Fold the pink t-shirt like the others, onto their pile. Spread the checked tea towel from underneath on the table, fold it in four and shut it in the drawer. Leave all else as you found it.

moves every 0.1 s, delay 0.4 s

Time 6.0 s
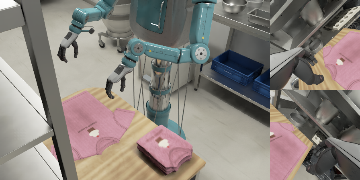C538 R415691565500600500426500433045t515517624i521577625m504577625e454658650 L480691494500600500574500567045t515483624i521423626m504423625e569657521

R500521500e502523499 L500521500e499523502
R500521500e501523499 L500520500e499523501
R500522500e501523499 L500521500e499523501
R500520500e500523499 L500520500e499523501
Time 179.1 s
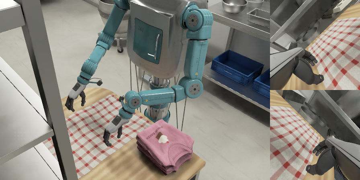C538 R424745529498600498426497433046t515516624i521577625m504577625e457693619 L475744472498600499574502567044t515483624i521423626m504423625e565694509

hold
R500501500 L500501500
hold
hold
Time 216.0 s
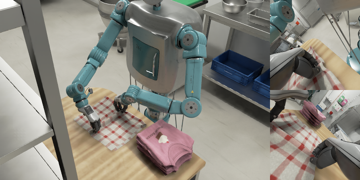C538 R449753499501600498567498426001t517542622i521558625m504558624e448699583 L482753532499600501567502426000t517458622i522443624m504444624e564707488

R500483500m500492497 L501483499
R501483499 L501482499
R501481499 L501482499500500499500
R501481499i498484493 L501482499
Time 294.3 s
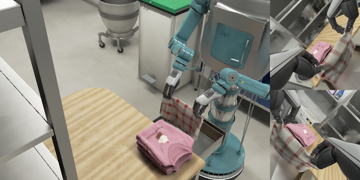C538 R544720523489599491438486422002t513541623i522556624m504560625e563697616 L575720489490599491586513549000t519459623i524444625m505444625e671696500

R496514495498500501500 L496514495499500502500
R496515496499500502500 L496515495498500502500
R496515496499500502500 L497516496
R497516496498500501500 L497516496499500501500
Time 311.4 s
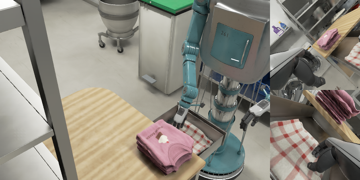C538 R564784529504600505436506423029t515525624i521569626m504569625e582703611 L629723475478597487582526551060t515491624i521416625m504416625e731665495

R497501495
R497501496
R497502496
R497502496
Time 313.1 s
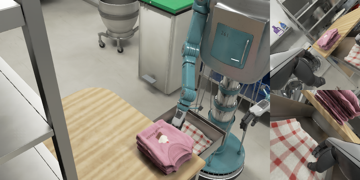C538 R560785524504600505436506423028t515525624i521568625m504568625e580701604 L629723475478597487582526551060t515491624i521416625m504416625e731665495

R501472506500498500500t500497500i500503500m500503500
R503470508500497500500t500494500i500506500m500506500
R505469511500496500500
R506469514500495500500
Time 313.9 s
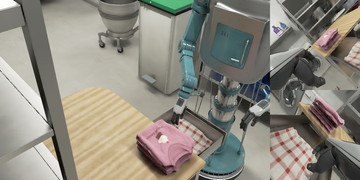C538 R561765529504600505440506421038t515521624i521573625m504574625e577702618 L629723475478597487582526551060t515491624i521416625m504416625e731665495

R513487531499494501500t500487500i500513500m500513500
R515490534498494501500t500483500i500517500m500517500
R516493534498494501500t500481500i500517500m500518500
R516496532498494501500t500483499i500515500m500518500
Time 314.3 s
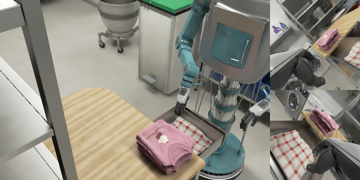C538 R565754537503600504446504416041t515519624i521575625m504575625e574702629 L629723475478597487582526551060t515491624i521416625m504416625e731665495

R516498530499494500500t500486498i500511499m500514500
R516500528499494500500
R517501527499495500500i500504499e499487526
R517501526499496500500
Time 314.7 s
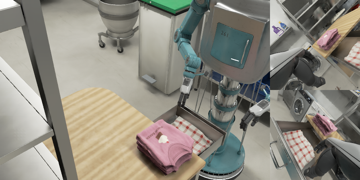C538 R571749550501600501454501411076t515502625i521593626m504593625e574699644 L629723475478597487582526551060t515491624i521416625m504416625e731665495

R516502524499496500500
R515503522500496500500
R515503520500496500500
R514504518499496501500
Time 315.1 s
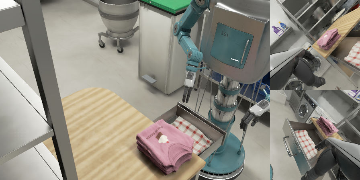C538 R578749563500600499461499408096t515489623i521604625m504606625e574693657 L629723475478597487582526551060t515491624i521416625m504416625e731665495

R512504516
R507502509500499500500
hold
R500500500
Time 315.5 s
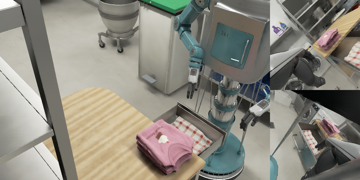C538 R585750572500600498467498406096t515488623i521606624m504606625e576688666 L629723475478597487582526551060t515491624i521416625m504416625e731665495

hold
hold
hold
hold
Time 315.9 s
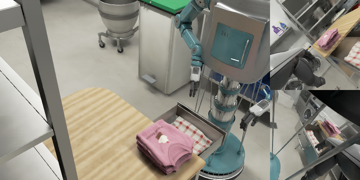C538 R588751576499600497469497405096t515488623i521605624m504606625e577686670 L629723475478597487582526551060t515491624i521416625m504416625e731665495

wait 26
R500504500e503503501 L500503500e500507503
R500510500e509510502 L500510500e501516507
R500517500e513517503 L500518500e501525510
R500523500e514521502 L500524500e500530511
R500526500e514522502 L500526500e499531511
R500525500e512521501 L500525500e499529510
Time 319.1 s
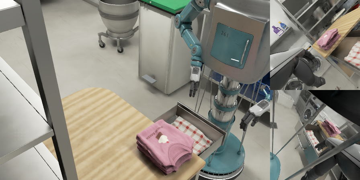C538 R588751576499600497469497405096t515488623i521605624m504606625e578687670 L629723475478597486582526551060t515491624i521416625m504416625e731666496

R500523501e509520501 L500523501e499526508
R501521500e507519501 L500521500e499524506
R500520500e507519500 L500519500e499523505
R500520500e508519500 L500520500e499524506
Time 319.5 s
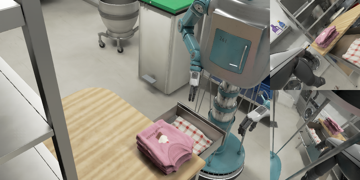C538 R588761576500600497469497405096t515488623i521605624m504606625e583695671 L629733475478597487582526551060t515491624i521416625m504416625e731678500

R500521500e508519500 L500521500e499525506
R500521500e509519500 L500521500e499525507
R500521500e510519500 L500521500e499525508
R500518500e511518500 L500518500e499524508
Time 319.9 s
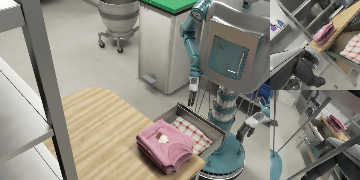C538 R588770577500600497469497405096t515488623i521605624m504606625e587703671 L629742475478597487582526551060t515491624i521416625m504416625e731689503

R500511499e510514501 L500511500e500520507
Re509507501 Le500512506
R499501500
hold
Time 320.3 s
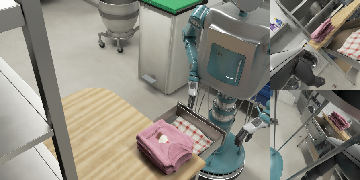C538 R588779577500600497469497405096t515488623i521605624m504606625e590711671 L629751475478597487582526551060t515491624i521416625m504416625e730699506

hold
hold
hold
hold
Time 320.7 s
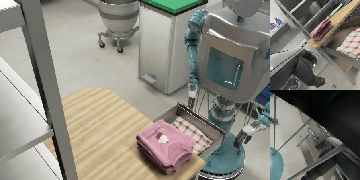C538 R588782576500600497469497405096t515488623i521605624m504606625e594715671 L629753475478597486582526551060t515491624i521416625m504416625e730705508

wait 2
R498500497499500500500
R495500495
R493501493499500501500
R493501493498501501500
R493501492498501501500
R492501492498501501500
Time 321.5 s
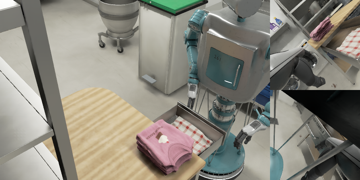C538 R588782576499600497469497405096t515488623i521605624m504606625e593715671 L629754475478597487582526551060t515491624i521416625m504416625e730705509

R491501491498501501500
R490501490497502501500
R490502490497502501500
R489502490497502501500m499503499
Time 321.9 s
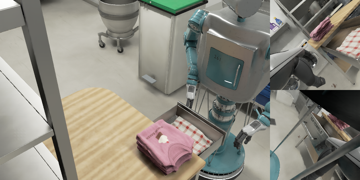C538 R585782573498600494468494405096t515488623i521605624m504606625e592717669 L629754475478597487582526551060t515491624i521416625m504416625e730705509

R489502489496502502500m499504499
R489503489496503502500
R489503489496503501500
R489503488496502501500m498504499
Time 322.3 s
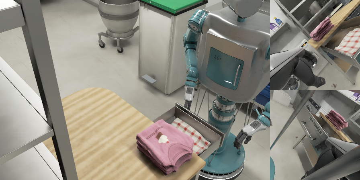C538 R581783569497600491467490406096t515488623i521605624m505604626e592719667 L629754475478597487582526551060t515491624i521416625m504416625e730705509

R488503488496503502500m498504499
R488504488496503502500m498504499
R488504488496503502500m498504499
R488504488496503501500
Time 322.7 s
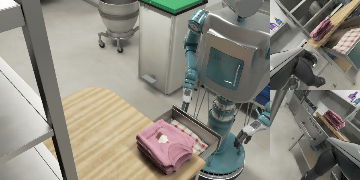C538 R577784564494599485464484408096t515488623i521605624m505605625e593721664 L629754475478597487582526551060t515491624i521416625m504416625e730705509

R488503488496503501500m499503500
R488503488496503502500
R487504487497503502500
R488504487497503502500
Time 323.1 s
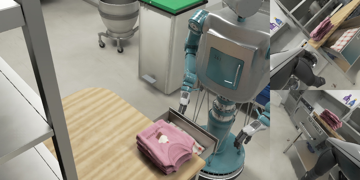C538 R572786559491597480461478411096t515488623i521605624m504607625e594724660 L629754475478597487582526551060t515491624i521416625m504416625e730705509

R488504487497503501500m499501500
R488503487497503501500
R488504487497503502500m499501500
R488503487496503502500m499501499
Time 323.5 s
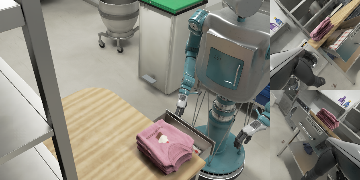C538 R566787554487596475458472414096t515488623i521605624m504608625e595727655 L629754475478597486582526551060t515491624i521416625m504416625e730705509

R488503487497503502500
R488503487497503502500
R488504487497503502500
R488504487497503501500
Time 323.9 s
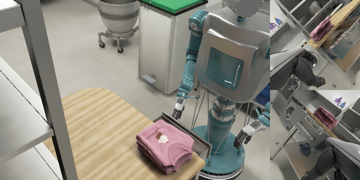C538 R561788548484594471456466417096t515488623i521605624m504607626e597730649 L629754475478597486582526551060t515491624i521416625m504416625e730705509

R488503487497503501500
R488502488497503502500m500503500
R489502488497503502500
R489502488497503501500
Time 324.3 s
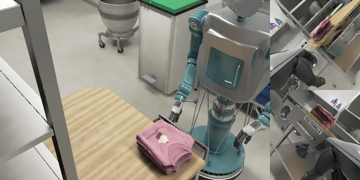C538 R556789542479592466453461421096t515488623i521605624m504606625e599732643 L629754475478597487582526551060t515491624i521416625m504416625e730705509

R489502489498502501500
R489502489499501501500
R489502489499501501500
R489502489
